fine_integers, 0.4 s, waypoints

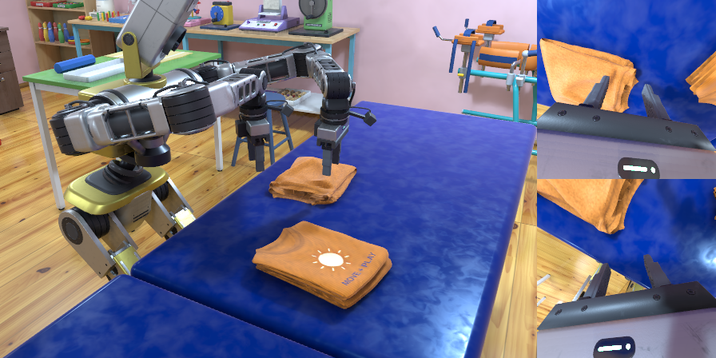R 284 113 116, 0 5 -100, 75 -66 -4, 59. L 454 200 110, -5 6 -100, 12 -99 -6, 58. Base. Camera 923 -850 615, -48 77 -43, 85 53 -1
28397,11308,11606,-28217,-12700,-296,5864,45370,19979,11008,-30745,-1909,658,5812,0,0,0

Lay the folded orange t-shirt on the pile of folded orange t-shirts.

28678,16634,9623,-30090,-6281,-538,5864,44857,21434,9278,-30646,-1928,629,5812,-6,0,-1
